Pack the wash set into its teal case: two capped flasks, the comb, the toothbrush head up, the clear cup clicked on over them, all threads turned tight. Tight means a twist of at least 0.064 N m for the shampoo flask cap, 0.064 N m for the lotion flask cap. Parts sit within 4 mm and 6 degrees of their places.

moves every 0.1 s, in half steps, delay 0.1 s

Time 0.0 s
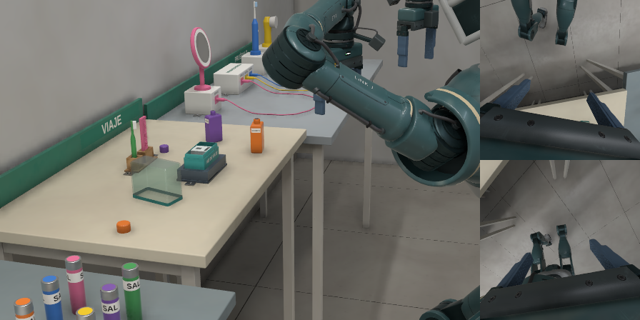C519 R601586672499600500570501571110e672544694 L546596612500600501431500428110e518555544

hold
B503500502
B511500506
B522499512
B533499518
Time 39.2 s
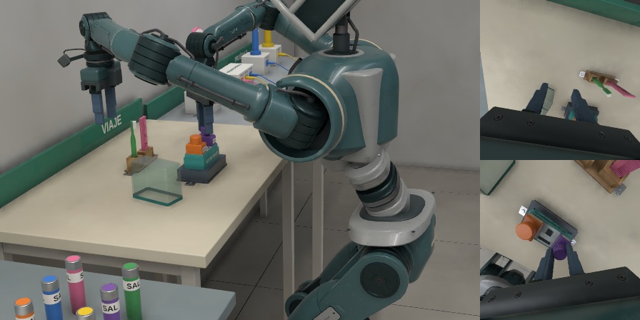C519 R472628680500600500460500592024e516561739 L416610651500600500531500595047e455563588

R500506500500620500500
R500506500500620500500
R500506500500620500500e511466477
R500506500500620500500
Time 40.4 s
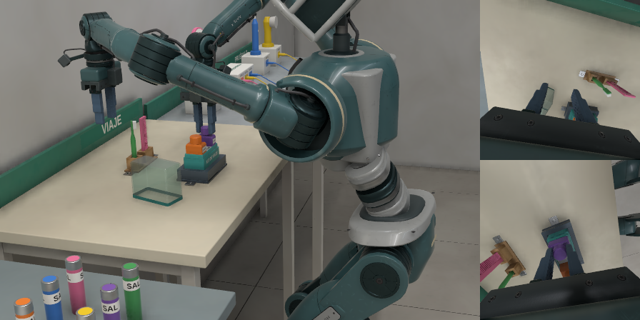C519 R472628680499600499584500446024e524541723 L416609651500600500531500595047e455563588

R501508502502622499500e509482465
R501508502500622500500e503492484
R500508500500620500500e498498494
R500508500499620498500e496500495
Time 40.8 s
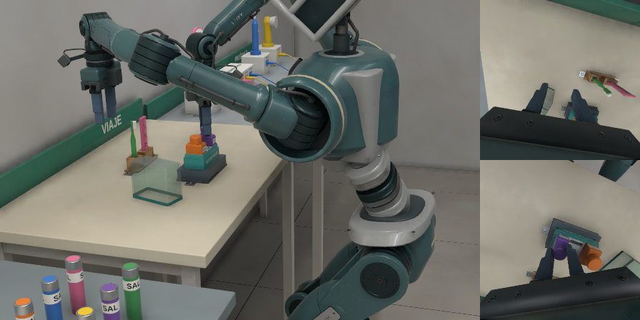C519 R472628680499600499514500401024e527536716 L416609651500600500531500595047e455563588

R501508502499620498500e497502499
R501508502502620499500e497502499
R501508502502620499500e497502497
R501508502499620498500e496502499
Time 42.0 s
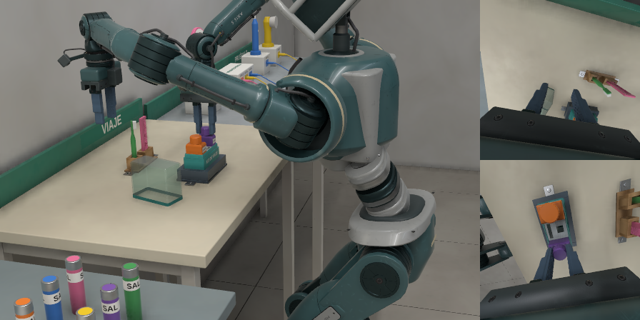C519 R472628680499600499405499532024e528535713 L416609651500600500531500595047e455563588

R501506502500502500511
hold
hold
hold
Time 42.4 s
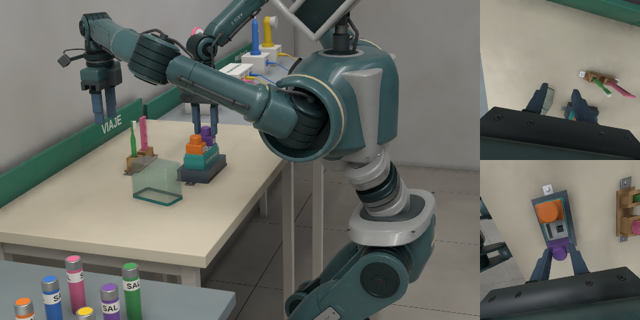C519 R472629680499600499405499533035e528535713 L416610651500600500531500595047e455563588

R500500500500496500500
R500500500500474500500
R499500498500448500500
R500500500500418500500
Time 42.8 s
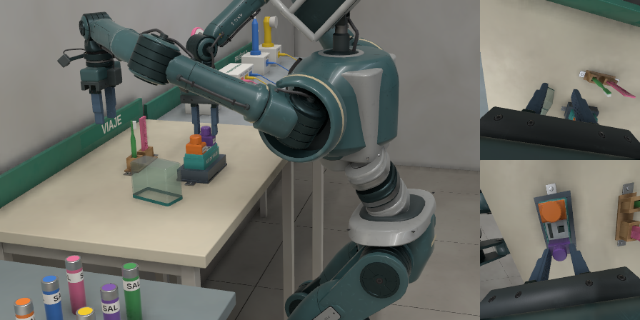C519 R472629680499600499402499521035e527535713 L416610651500600500531500595047e455563588

R500498500500394500500
R500498500500382500500
R500498500500380500500
R500500500500378500500
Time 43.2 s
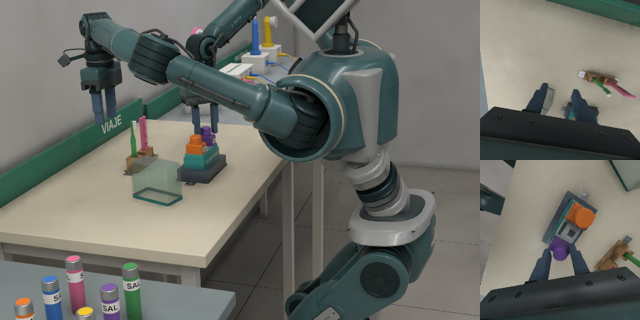C519 R472629680499600500414499449035e524540722 L416610652500600500531500595047e455563588

R498500501500378500500
R498500501500378500500e485534532
R500498500500378500500
R501498497500378500500
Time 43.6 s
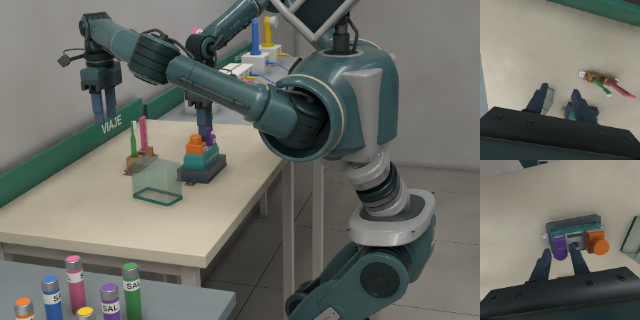C519 R472629680500600500484500401035e521548731 L416610651500600500531500595047e455563588

R500500500498380501500e487534525
R500500500498380501500
R500500500500378500500
R500500500500378500500
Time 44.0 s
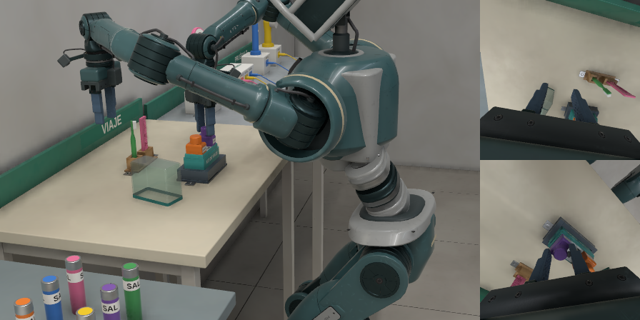C519 R472629680499600499565500424035e518555736 L416609651500600500531500595047e455563588

R500500500500378500500e490528514
R500498500500378500500
R500498500500378500500
R500500500500380500500e491528509
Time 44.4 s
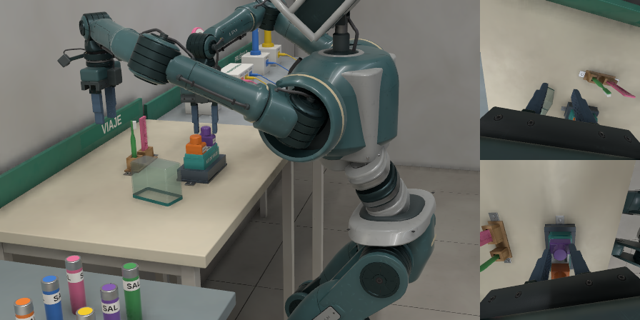C519 R472629680499600500600501501035e516562740 L416609651500600500531500595047e455563588

R500500500500380500500
R500498500500378500500
R500500500500378500500e491526505
R500500500500378500500
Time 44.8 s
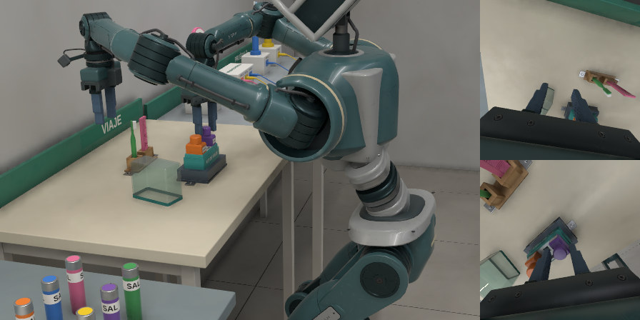C519 R472628680499600500565501576035e514568742 L416610651500600500531500595047e455563588

R500498500500384500500
R500500500500406500500
R500500500500436500484e498506501
R500500500500466500500
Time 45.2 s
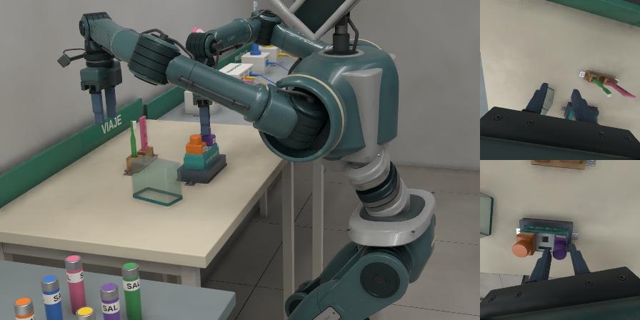C519 R472628680499600499496501600035e513573743 L416610651500600500531500595047e455563588

hold
hold
R500500500500506500500
R500500500500524500494
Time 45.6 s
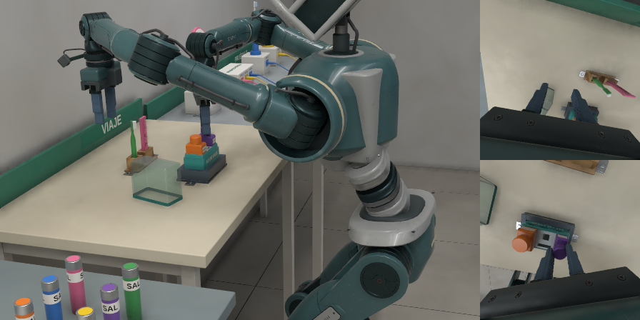C519 R472628680500600499487501599024e513573743 L416610651500600500531500595047e455563588

R500500500500550500500
R500502500500582500500
R500502500502606499500
R500502500502618499500e506474492
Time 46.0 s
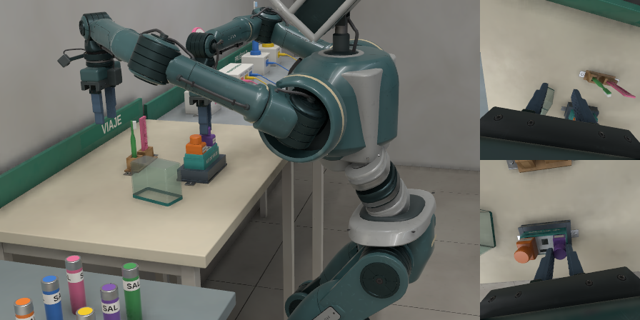C519 R472628680499600499530501595023e513571743 L416610651500600500531500595047e455563588

R500502500500622500500
R500502500500622500500
R500502500500622500500e509470491
R500502500500622500500
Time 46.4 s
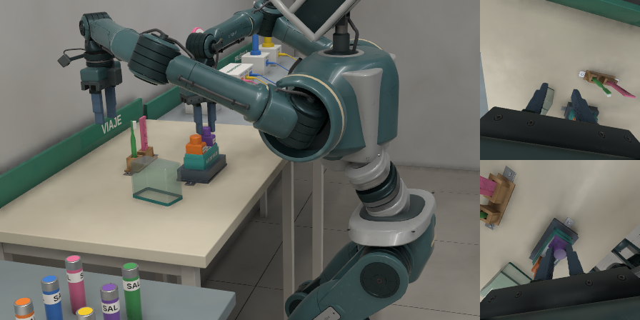C519 R472628680500600500592500539023e515566741 L416610652500600500531500595047e455563588

R500504500500622500500
R500504500500620500500
R500504500500620500500e511466484
R500504500500622500500
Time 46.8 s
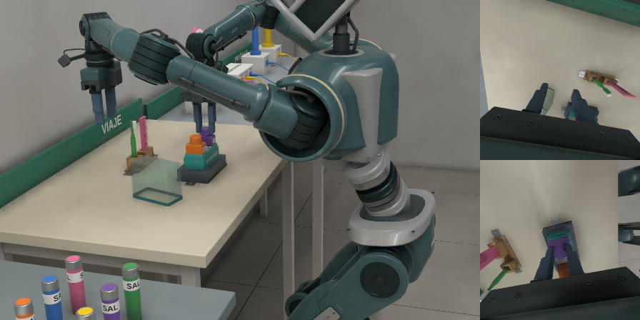C519 R472629680500600499590500455023e516560739 L416610651500600500531500595047e455563588

R500504500500622500500
R500504500502622499500
R500506500502622499500e512466473
R500506500500622500500
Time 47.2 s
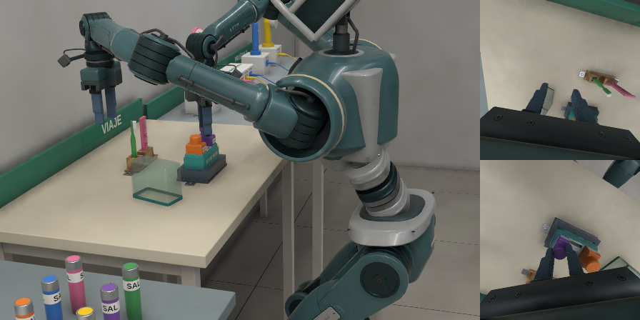C519 R472629680499600500524500403023e519553735 L416610651500600500531500595047e455563588

R500506500500620500500
R500506500502620499500
R500506500502622499500e514462460
R500506500500624500500
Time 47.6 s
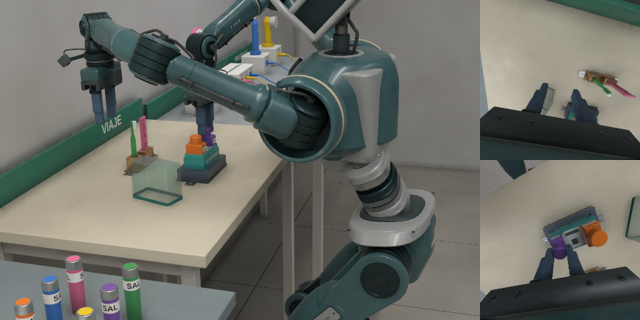C519 R472629680499600500442499418025e522546729 L416610651500600500531500595047e455563588

R502506499500624500504
R502504499499624498504
R500504500499624498500
R500504500500622500500
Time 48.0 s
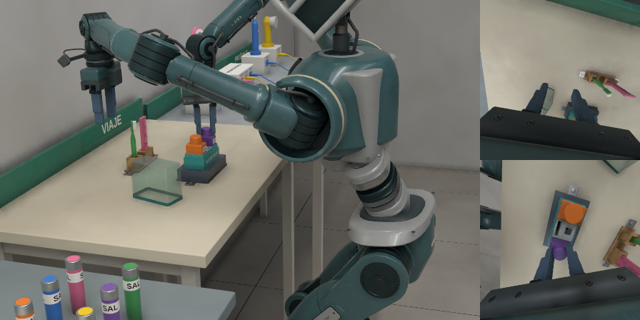C519 R472629680499600499400499492024e525539721 L416610651500600500531500595047e455563588

R500504500502618499500
R500502500502598499500
R500502500500570500500
R500502500500538500500
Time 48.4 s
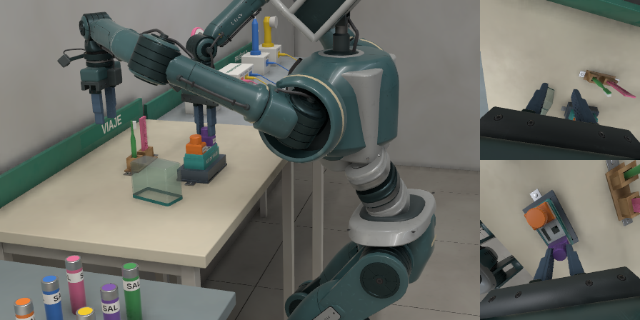C519 R472629680499600500421499562025e528534710 L416610651500600500531500595047e455563588

R500502500500514500500
hold
hold
R500502500500500500513
hold
